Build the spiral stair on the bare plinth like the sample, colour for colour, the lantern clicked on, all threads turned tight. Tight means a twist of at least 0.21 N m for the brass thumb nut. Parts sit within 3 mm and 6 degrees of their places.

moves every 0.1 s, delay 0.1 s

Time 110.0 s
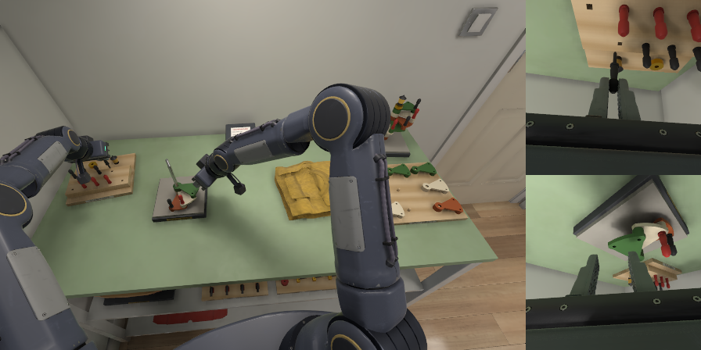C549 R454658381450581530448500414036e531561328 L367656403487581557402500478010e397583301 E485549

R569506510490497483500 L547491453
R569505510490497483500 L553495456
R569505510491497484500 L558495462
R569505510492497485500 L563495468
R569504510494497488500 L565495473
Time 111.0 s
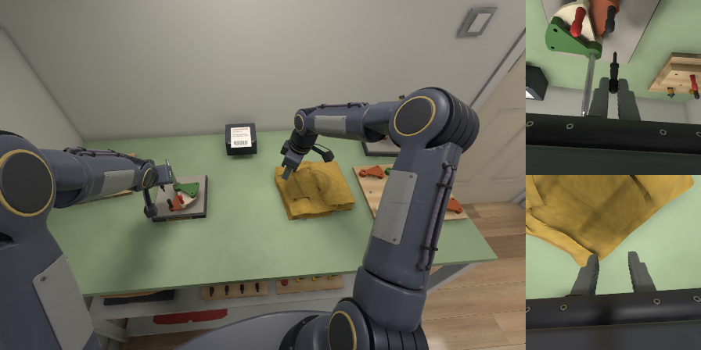C549 R523663393480598509458499409036e563564329 L426650374487581557402500478010e437546286 E485549

R560502514507497515500 L546498502
R560501514508497517500 L529503501
R560501514508497518500 L514508500
R560500513508497518500 L503507500
R560501513507497517500 L500503499
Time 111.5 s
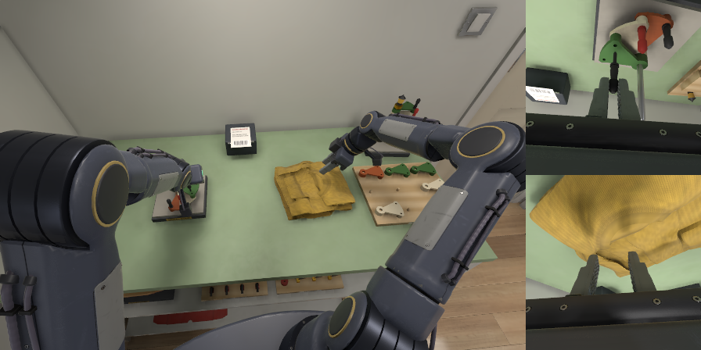C549 R554664400453586518463499407036e590574322 L443652375487581557402500478010e454547286 E485549

R559503512505497513500
R558507511504497509500
R551510509502497505500
R539510507501498502500
R527508505
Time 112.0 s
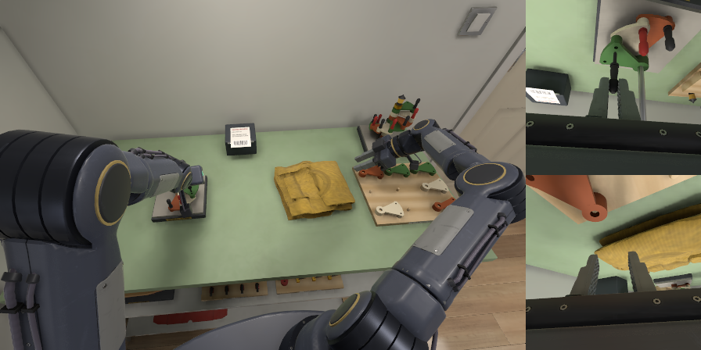C549 R583668406437575520468499405036e603596321 L443652375487581557402500478010e454548287 E485549

R516505502
R507502501
hold
R499499499
hold
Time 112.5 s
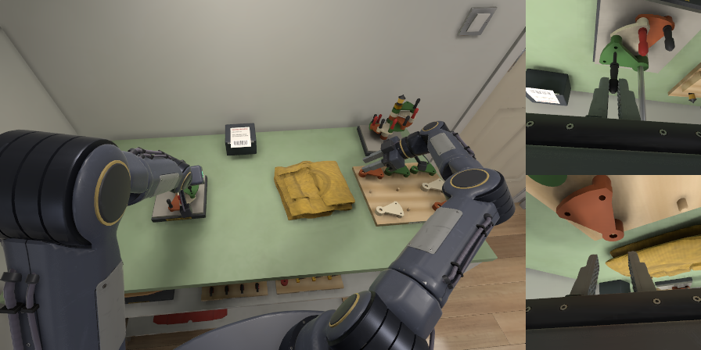C549 R590670407437575520469500405036e602603324 L443652375487581557402500478010e454548287 E485549

hold
hold
hold
R498498499 L499500499
R497498499 L498500499
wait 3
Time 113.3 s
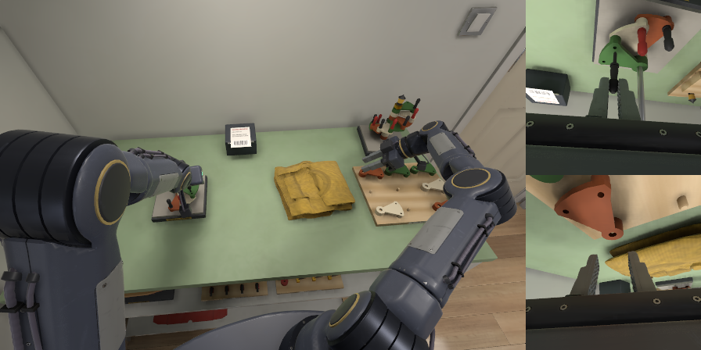C549 R589670407437575521468500405036e603602324 L443652375487581557402500478010e454548287 E485549

L500500499501500501500
L500501498501500502500
L501502498501500502500
L500502499
L500503499500500501500
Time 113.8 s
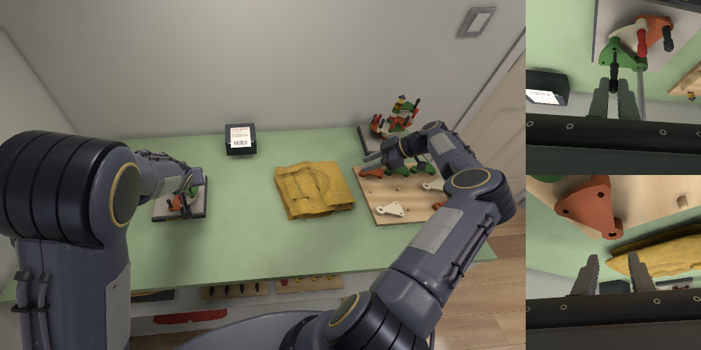C549 R589670407437575521469500405036e602603324 L443653375486580558402498478010e457548287 E485549

L499504499
L499504499
L499505499
L499506499
L499505499
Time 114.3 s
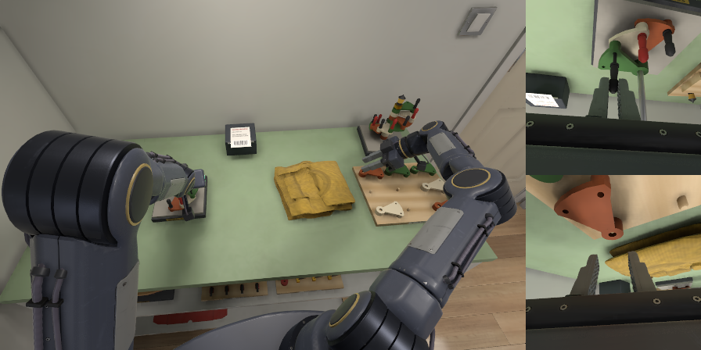C549 R589670407437575521469500405036e603602324 L443655375485580558402497478010e459550289 E485549

L499505498
L499505498
L499505499
L499505499
L499505498
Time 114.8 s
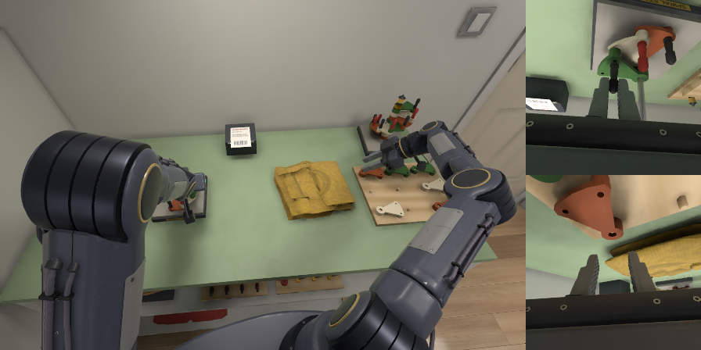C549 R589670407437575521469500405036e602602324 L443658375485580558402497478010e460551290 E485549

L499503498
hold
hold
R499502498 L499500499500500500515
R499507498
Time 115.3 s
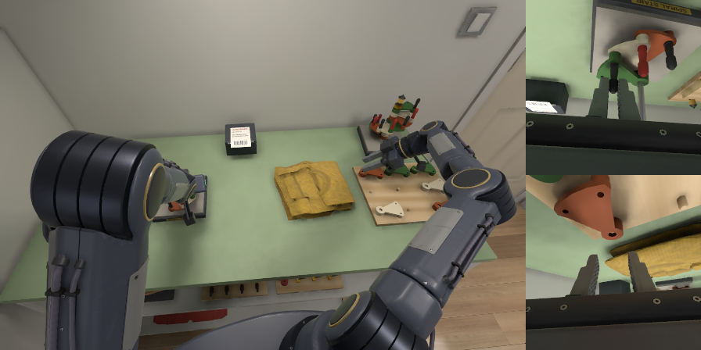C549 R589670407437575521469500405036e602602324 L443660374485580558402497478010e461552291 E485549

R499515498500499499500
R499519499
R499516499
R500511499501500500481
R501505499
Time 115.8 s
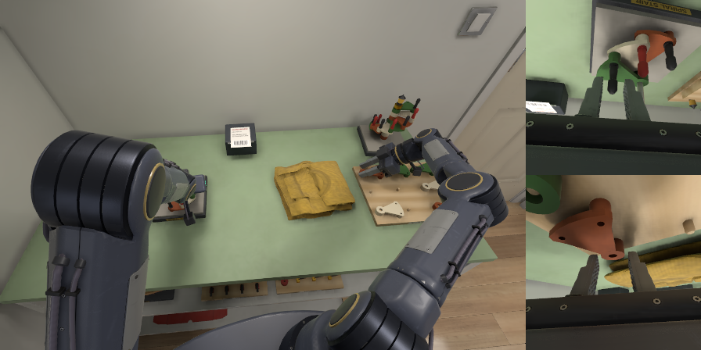C549 R589678407438576520470500405036e602607325 L443660374485580558402497478025e461552291 E485549

hold
hold
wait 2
L500498498
L500494495500500499500
R499498498500500500490 L499490491
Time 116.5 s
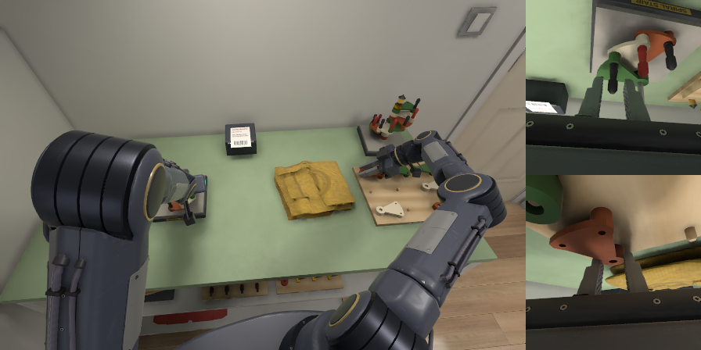C549 R589679407438575520469500405025e603608325 L443660374485580558402497478025e461552291 E485549

R499493498 L493485486500500498500
R498486499 L482483483500500498500
R495475498 L461491483498500498500
R488468497 L444501487496500498500
R469471495499498499500 L434506493495500499500
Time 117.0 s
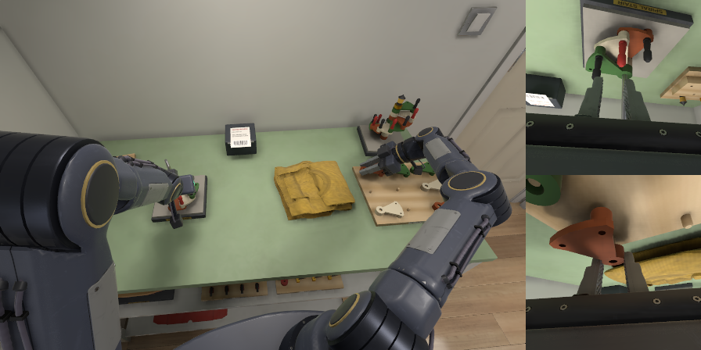C549 R588674407437575520469500405025e602604324 L435654368487581557402500478025e449546285 E485549

R449479492499497497500 L433506500495500499500
R438484490498496494500 L432506507495500499500
R437485488497496490500e480463501 L432506513495500499500
R437485488496495485500 L434507520495500499500
R439486489496496482500 L438507524495500498500
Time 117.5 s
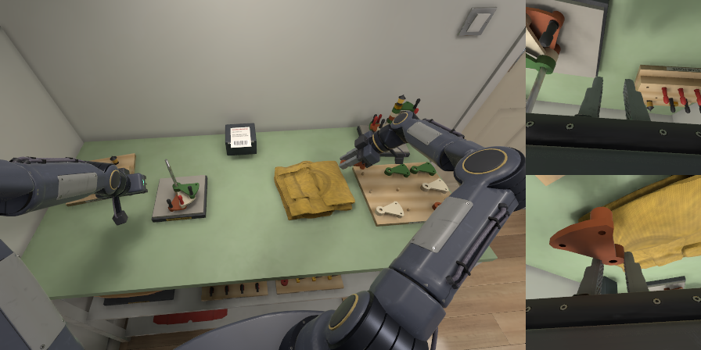C549 R564663404443581515474500403025e597585322 L401657370489586549402499479025e415552285 E485549

R440486489496496481500 L442506531496499499500
R440485489496496480500 L447506536496499499500
R441485489496496482500 L458505536497500499500
R440484489497496485500 L466503530497500500500
R437484489498496489500 L476501522
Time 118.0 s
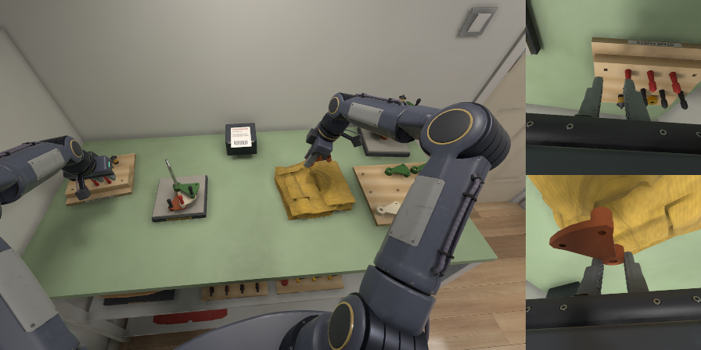C549 R533656398472596505481500402025e575568327 L374661386491591541402500478025e399572295 E485549

R436484490499496494500 L486500514
R436483490500496501500 L493499506500500500500
R435483490501496506500
R434483490501496511500
R431483491502496516500e487508509
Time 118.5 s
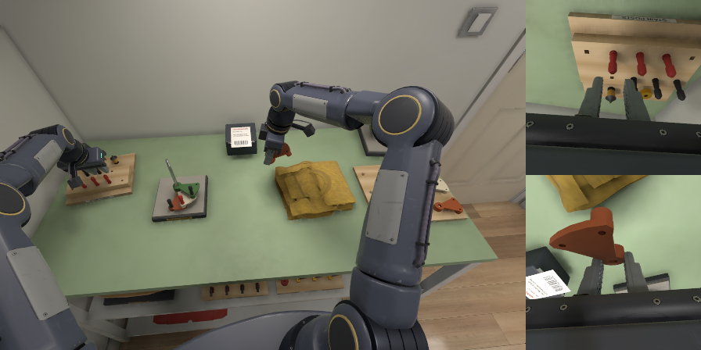C549 R500648393479598502489500401025e556565332 L366661393492592539402500478025e397582300 E485549

R431482491502496519500e492511510
R431482490501496521500
R430480490501496521500
R431480490501496520500
R433481490501496516500
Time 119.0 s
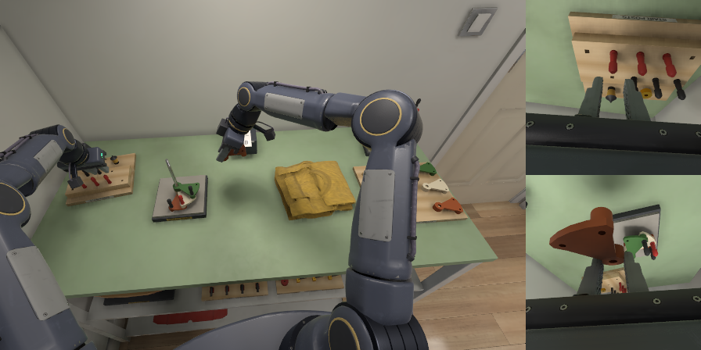C549 R464639389449586502496500400025e550570336 L366661393491591540402500478025e397582300 E485549

R436483491501497512500
R447486492500497507500
R456488493
R470491495500498501500
R480494496 L501499499
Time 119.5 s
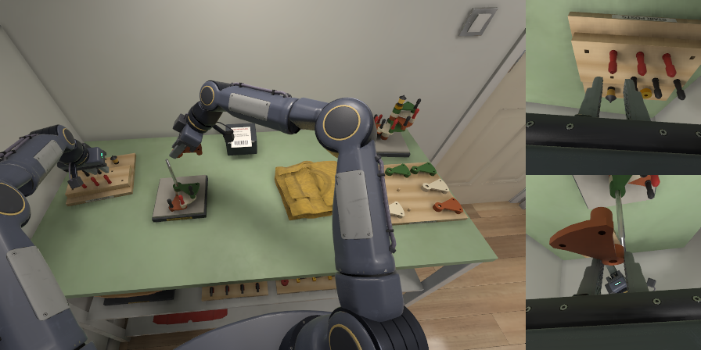C549 R434631385435576499502500400025e535576340 L366662393491591540402500478025e398581300 E485549

R492497498
hold
hold
hold
R501499499
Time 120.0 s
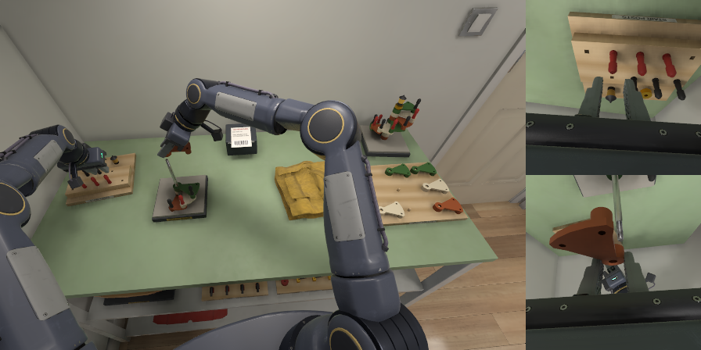C549 R428630384435576498503500400025e531577340 L366662393491591540402500478025e398581300 E485549

R502499499 L502499499
hold
L502498499
R502499499
hold
hold
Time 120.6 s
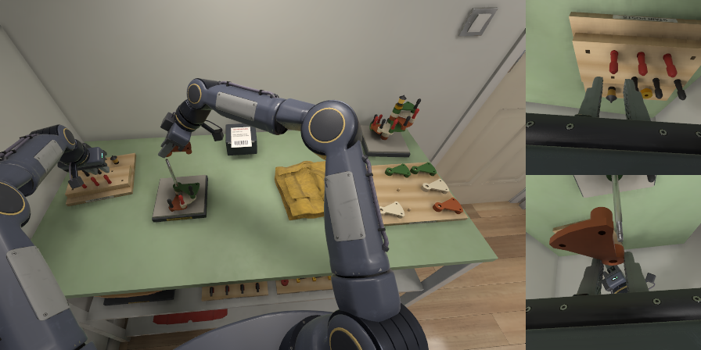C549 R429630384435576498503500400025e531576340 L367661393491591540402500478025e398581300 E485549

R500501496
R499502494
R499503492
R499503493500499500500
R500505495
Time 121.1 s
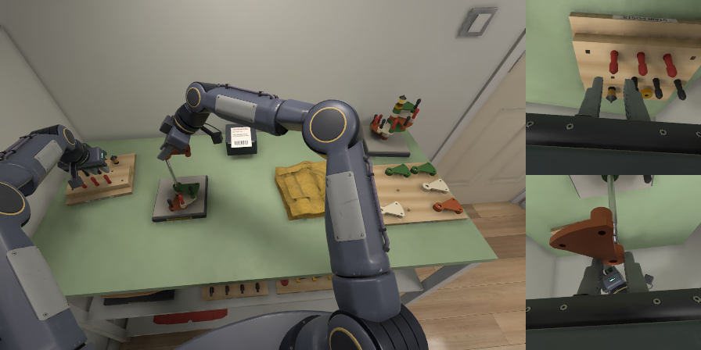C549 R428631382435576498503500400025e531576340 L367661393491591540402500478025e398581300 E485549

R500508498
R501512499
R501515499
R501517499
R501517499
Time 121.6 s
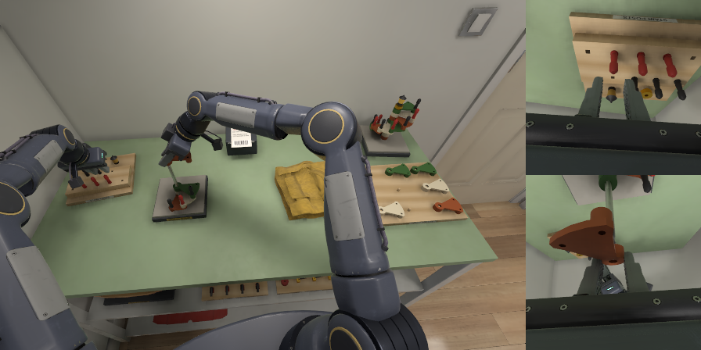C549 R428637381435576497504500400025e531578341 L367661393491591540402500478025e398581300 E485549

R502514499
R501510499
hold
R501501499
hold
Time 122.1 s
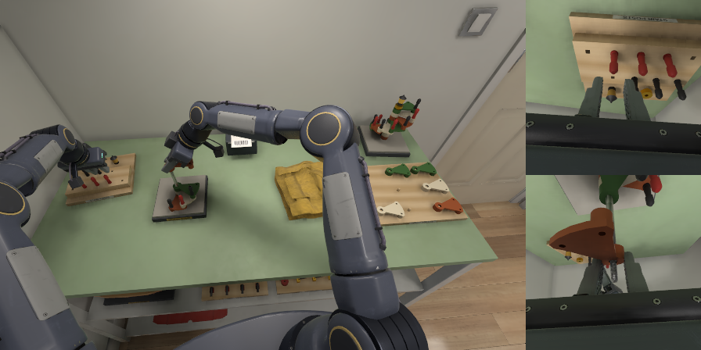C549 R428643381435576497504500400025e531580342 L367662393491591540402500478025e398581300 E485549

hold
R501502499
R501506499
R501514499
R501521499
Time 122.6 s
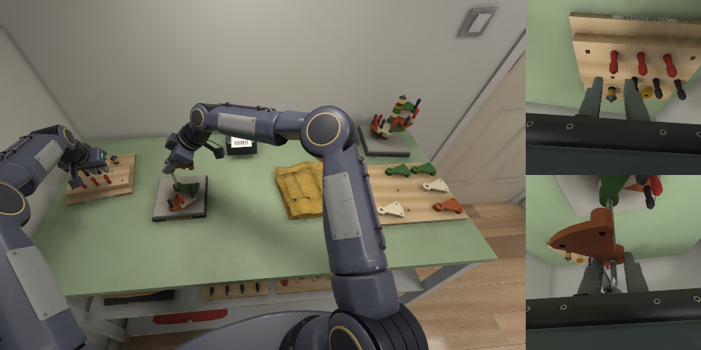C549 R428645381435576498504500400025e531581342 L367661393491591540402500478025e398581300 E485549

R501527499
R501529499
R501529499
R501524499
R501517499
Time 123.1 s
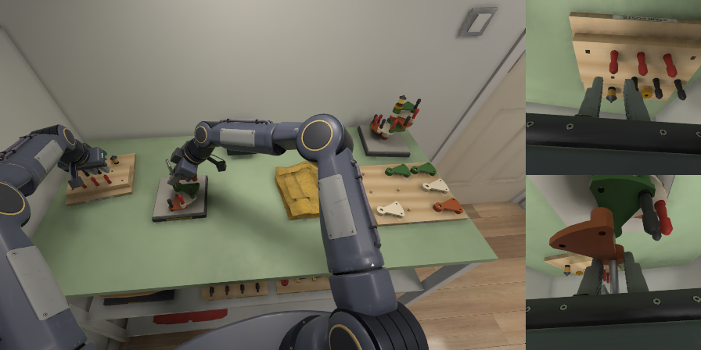C549 R428659381435576498504500400025e530587345 L367662393491591540402500478025e398581300 E485549

R501510499
hold
hold
hold
R501499499500500500511 L501502499
L501507499
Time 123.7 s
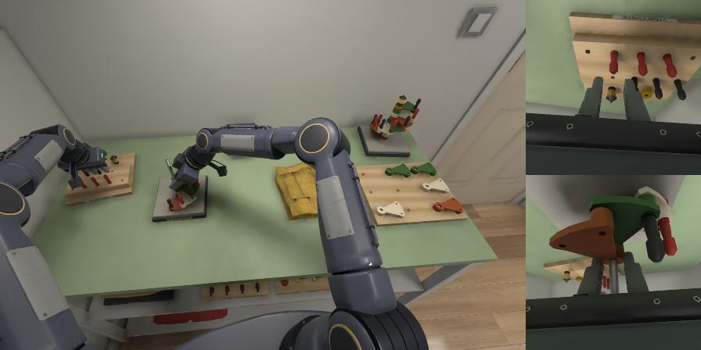C549 R428663381435576498504500400025e530590346 L367661393491591540402500478025e398581300 E485549

L501513499
L501517500
L501515500
L501510499500499500482
hold
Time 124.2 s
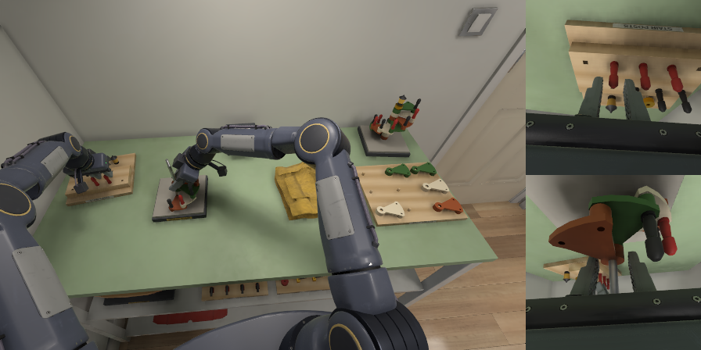C549 R428663381435576498504500400036e530590346 L367668393491591539402500478025e397584302 E485549

hold
hold
L501499499
hold
R501498500
R504495500
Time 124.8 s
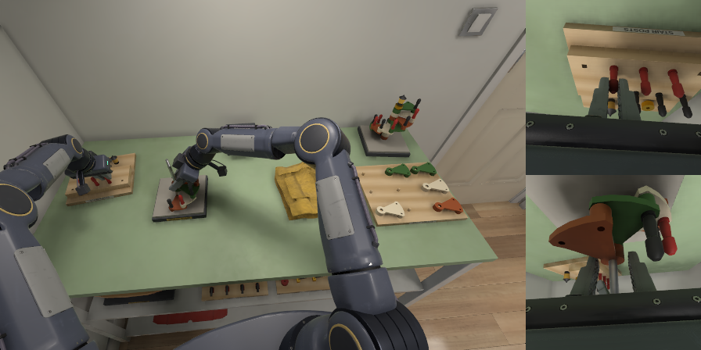C549 R428663381435576498504500400036e530590346 L367669393491592539403500478011e397585302 E485549

R509490500 L501498499500500500490
R518481500 L501494499
R527475500500502500500 L501487499
R541479505500511497500 L501476499
R554491509500520494500 L503469497
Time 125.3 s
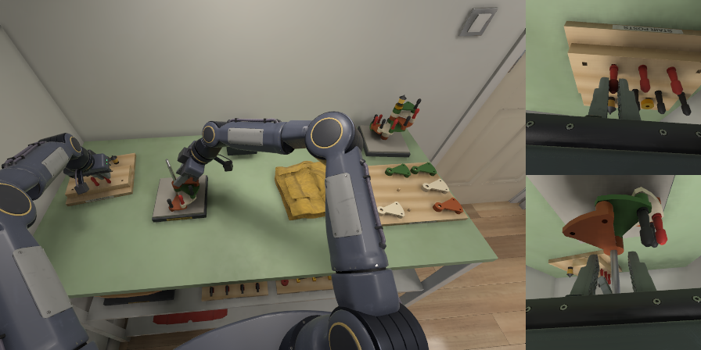C549 R434656382435576498502500400036e536585345 L367667393491592539403500478010e397584301 E485549

R563501511499527490500 L511469486
R568507512496530486500 L522476471
R570508511493532483500 L531483458
R570508510491532482500 L537489452
R571508507490533483500 L543493452500500500500
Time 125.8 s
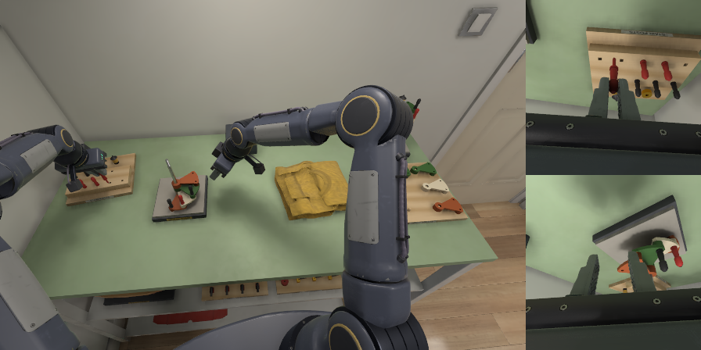C549 R466657388455587520457499410036e543564332 L374655383491591540403500478010e400567292 E485549

R571507503488533485500e496488488 L549493458
R570505498488533488500e503491491 L556493468
R570504494490534491500 L561492478
R569502492494534495500 L564491489
R568502491498533498500 L564491498
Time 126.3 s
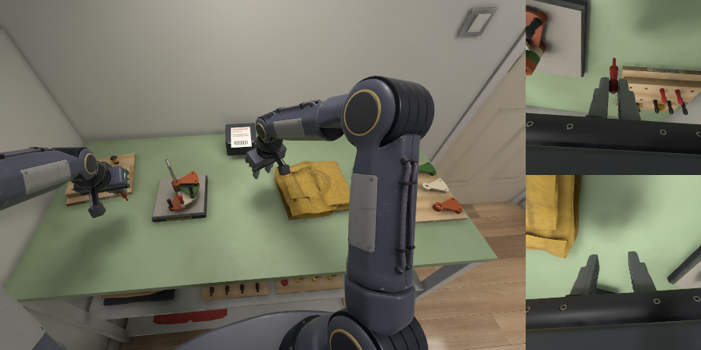C549 R502660389489598518414500450036e542556325 L400651365491591540403500478010e413550279 E485549

R568501492502534500500 L563492511e529496512
R567501493507534501500 L560493522
R566502494511533500500 L553493532
R566503492514533498500 L549494535
R567505488515534496500 L542495533
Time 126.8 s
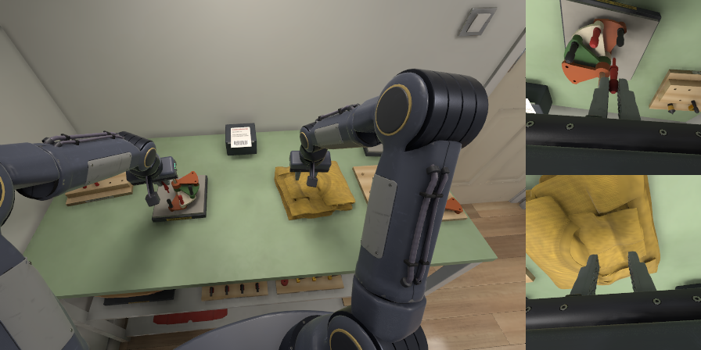C549 R537661385502596527400500507036e549549316 L430647372491591539403500477010e428548285 E485549

R565507483515533495500 L533498526
R564509479513532493500 L519503516
R563509477510531493500 L508507507
R562510475507531493500 L501506502
R557510476504529495500 L500502499
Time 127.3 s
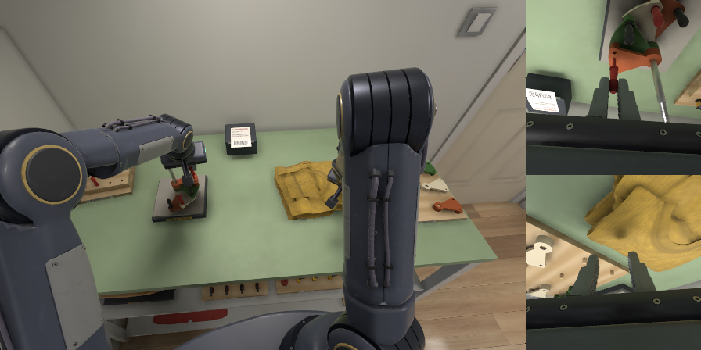C549 R571665376531587539421500562036e532549315 L445648384491591540403500478010e437553295 E485549

R549509478502525497500
R539508482500520499500
R525505487500513500500
R515503492500508500500
R507500496
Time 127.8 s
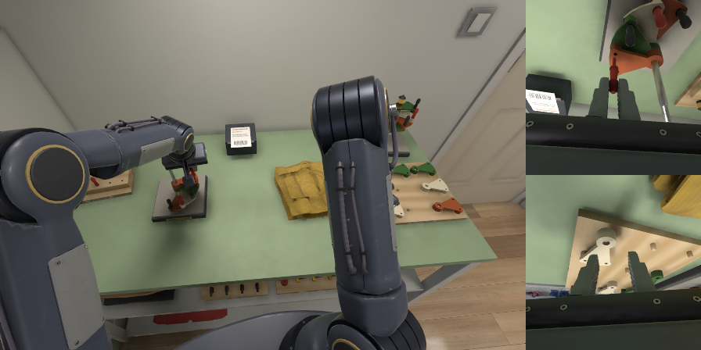C549 R594670366548584526452500588036e530556324 L445648384491591540403500478010e437553295 E485549

hold
hold
hold
R499500499500501500500
hold
L498500499
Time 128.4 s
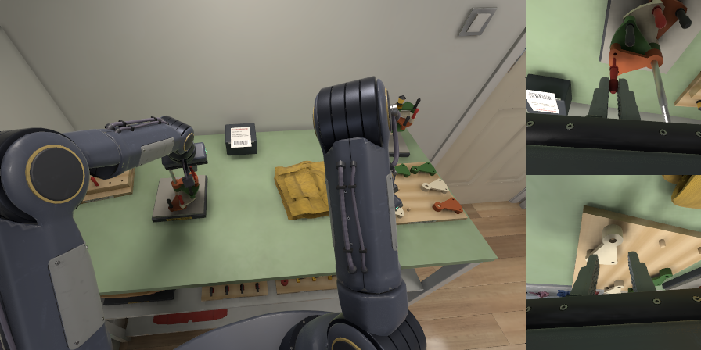C549 R595671366549584524455500589036e530557325 L445648384491591540403500478010e437553295 E485549

hold
hold
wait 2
L501500499500500502500
L502501499499500505500
L502502499
